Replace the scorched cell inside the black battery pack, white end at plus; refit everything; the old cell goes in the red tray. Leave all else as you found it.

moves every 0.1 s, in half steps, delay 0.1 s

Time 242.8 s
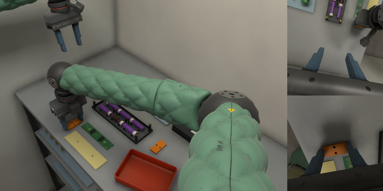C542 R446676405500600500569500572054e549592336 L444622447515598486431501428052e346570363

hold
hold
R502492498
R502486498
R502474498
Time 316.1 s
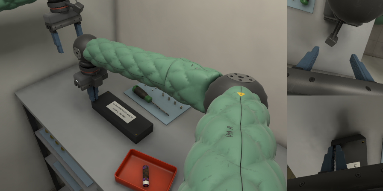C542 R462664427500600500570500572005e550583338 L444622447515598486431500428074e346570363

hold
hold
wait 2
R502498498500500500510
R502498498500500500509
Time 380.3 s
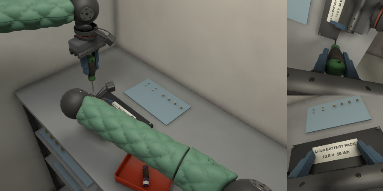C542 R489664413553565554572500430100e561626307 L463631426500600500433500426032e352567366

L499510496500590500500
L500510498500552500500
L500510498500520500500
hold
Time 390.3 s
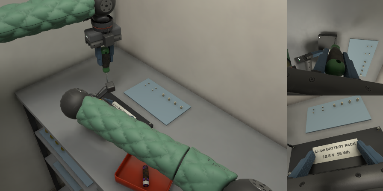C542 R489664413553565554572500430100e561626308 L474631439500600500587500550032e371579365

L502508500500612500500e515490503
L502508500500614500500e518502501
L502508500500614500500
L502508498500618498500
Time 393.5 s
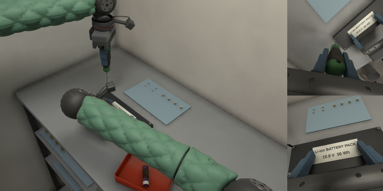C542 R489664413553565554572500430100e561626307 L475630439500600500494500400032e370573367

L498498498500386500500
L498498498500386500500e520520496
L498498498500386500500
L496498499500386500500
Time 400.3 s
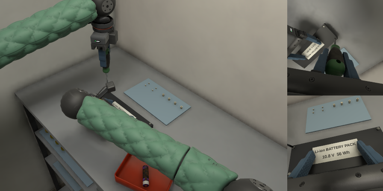C542 R489664413553565554572500430100e561626307 L474631438500600500513500599031e377597359

L498508500500592500500e498472513
L496508503500616500500e495466515
L498508502500620500500e499468515
L500508500500618502500e502468512
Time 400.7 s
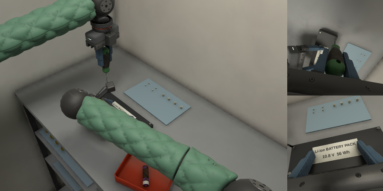C542 R489664413553565554572500430100e561626308 L474631439501600500567500575032e375593361

L500508500502620502500
L500508500500622500500
L500508500500622500500
L500508500502620500500e506476509
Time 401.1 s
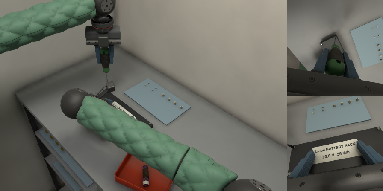C542 R489664413553565554572500430100e561626308 L474631439500600499600500500031e373587363

L500508500502618500500e506476509
L502508500500622500500e507476507
L502508498502620500500e509482506
L502508498502622500500e507482505
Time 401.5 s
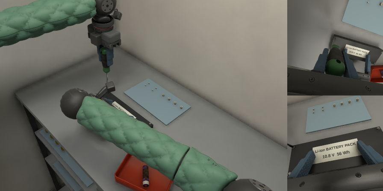C542 R489664413553565554572500430100e561626308 L475631439500600499567500426031e372582365

L501508496502618500500e509488504
L501508496500620500500e509484504
L499508496500620498500e507486505
L499508496500620498500e507488503
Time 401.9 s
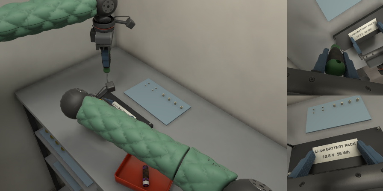C542 R489664413553565554572500430100e561626308 L475631439499600500492500400031e371577366

L499508496500622498500e509490502
L499508496500620500500e511492502
L497508494500620500500e509494502
L497508494500622500500e506494501
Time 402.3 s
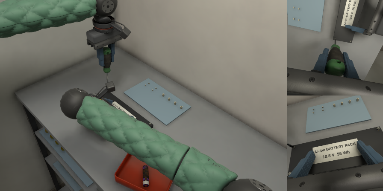C542 R489664413553565554572500430100e561626307 L475631438499600500420499440031e371573367

L495508497500620498500e507490503
L497508496500600500500
L497508496500556500500
hold
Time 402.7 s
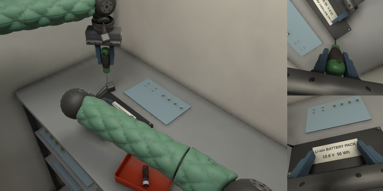C542 R489664413553565554572500430100e561626307 L475631438500600500400500508031e369570367

hold
hold
L497500496
L499492496500494500500
L500490498500456500500e518522497
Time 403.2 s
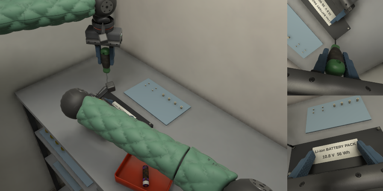C542 R489664413553565554572500430100e561626308 L475631438500600500401500511031e369570367

L500492500500416500500
L500498498500392500500
L500496500500388500500
L500498498500386500500e522518496
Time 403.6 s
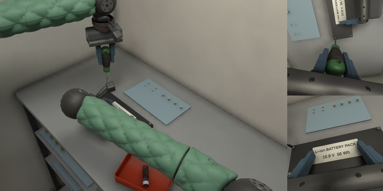C542 R489664413553565554572500430100e561626308 L475630438500600500412500453031e370574367

L500496500500386500500
L500498500500386500500
L498500500500384500500
L496498501500382500500e520520496
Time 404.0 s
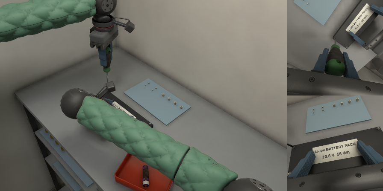C542 R489664413553565554572500430100e561626307 L475631439500600500474500403031e371578366

L496498501500380500500
L498498498500382500500
L498498498500380500500
L498498498500378500500e523522494
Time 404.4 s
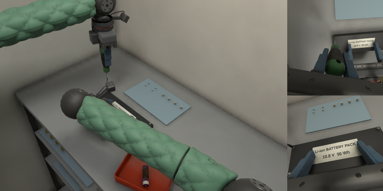C542 R489664413553565554572500430100e561626307 L475630439500600500555500417031e372583364

L497500496500378500500
L498496498500380500500
L497498496500380500500
L497498496500380500500e525526491
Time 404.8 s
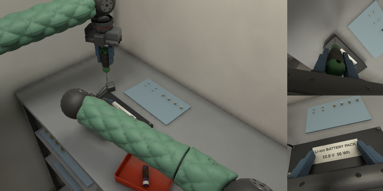C542 R489664413553565554572500430100e561626307 L474631439500600500599500488031e373588363

L497498496500380500500
L497498494500380500500
L497500494500380500500e528532488
L499498494500380502500
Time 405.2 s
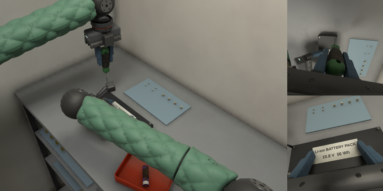C542 R489664413553565554572500430100e561626307 L474631439500600500575500567031e376595360

L499502496500386502500
L501508496500400500500e528524488
L500508498500470500500e498472513
L500508500500554500500e467402541
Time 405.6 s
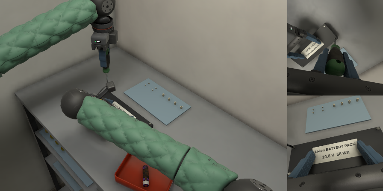C542 R489664413553565554572500430100e561626307 L474631438500600500510500599031e379601358

L496508501500608500500e460378546
L492508501500620500500e479416528
L494508503502620502500e501456514
L496508503503618504500e510474508
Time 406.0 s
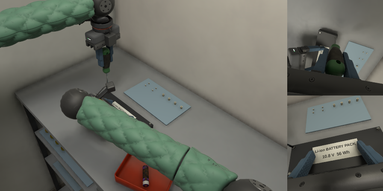C542 R489664413553565554571500430100e561626307 L474631438502600499572500569032e371583364

L498508502505618503500e512478508
L498508502504618501500e509484504
L499508504504616499500e509484504
L499508504504616499500
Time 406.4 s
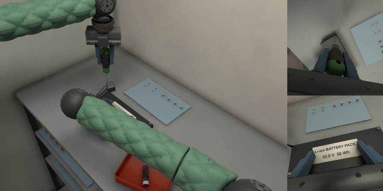C542 R489664413553565554572500430100e561626308 L474631438500600498600500495031e371577366

L500508502504616497500
L500508500504616497500
L502508500504618497500e507488503
L502508500504618497500e507486503
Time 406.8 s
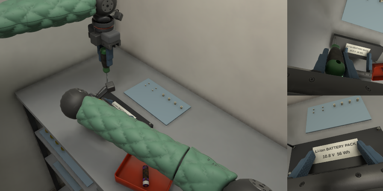C542 R489664413553565554572500430100e561626308 L474631439499600499565500424031e371574367

L502508498502618498500e509490502
L501506496501616496500e504494501
L501506496501616496500
L501506496500618498500
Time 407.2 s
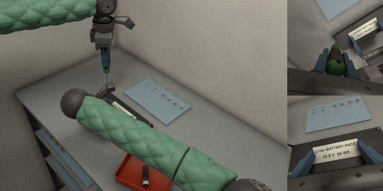C542 R489664413553565554572500430100e561626308 L475631439499600500490500400031e370570368

L501506496500618498500
L501506494500602498500e511496502
L499506494500562498500
hold
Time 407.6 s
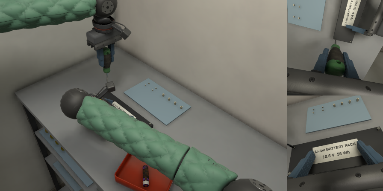C542 R489664413553565554572500430100e561626308 L475631439499600501426500433031e370568368

L499506496498506498500
hold
hold
L499506496498548498500
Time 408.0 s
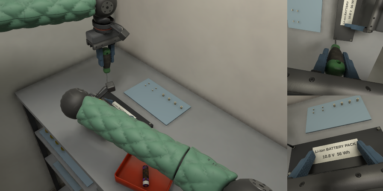C542 R489664413553565554572500430100e561626308 L475631439499600501423500436031e369567368

L500506498498592498500
L498506498498614500500e516498501
L499506496500614500500
L497506496500618500500
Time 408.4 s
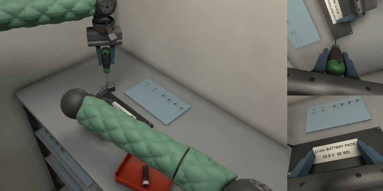C542 R489664413553565554572500430100e561626307 L475631439500600500401500490031e369566368

L497506496500620500500e515498501
L497506496498598500500
L497506496500556500500
hold
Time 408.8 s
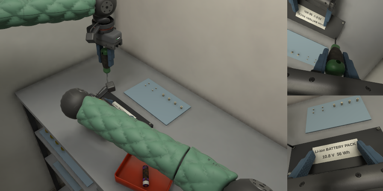C542 R489664413553565554572500430100e561625307 L475631438500600500418500557031e369564368

hold
hold
L498488498500496500500
L499472496500480500500
L501472496500444500500e517494503
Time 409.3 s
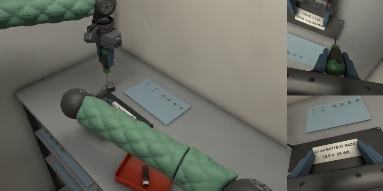C542 R489664413553565554572500430100e561626307 L475631438500600500419500558031e369564368

L505484493500408500500e518502501
L510494488500390500500e522510500
L517496483500388500500e524518497
L522496477500392500500e526520497
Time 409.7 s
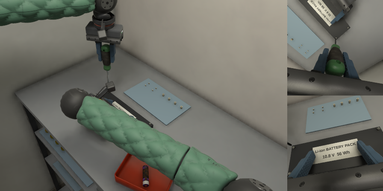C542 R489664413553565554572500430100e561626307 L476628437500600500400500507031e369563369

L525498473500392500500e530520498
L529498468500392500500e528530495
L532498465500392500500e531536494
L532498463500396500500
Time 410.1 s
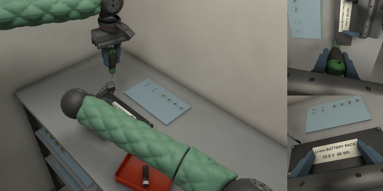C542 R489664413553565554572500430100e561626307 L481628432500600500424500435031e371567368

L534496463500396500500
L535498461500396500500
L539498458500394498500e536526495
L540496456500394498500
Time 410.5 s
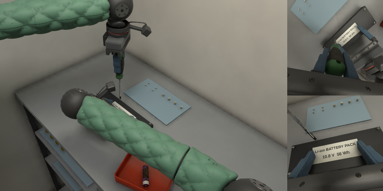C542 R489664413553565554572500430100e561626307 L488628425500600500488500401031e375573367

L538498456500396500500
L538498456500396500500
L538496456500396500500e541528492
L538496456500394500500e539526491
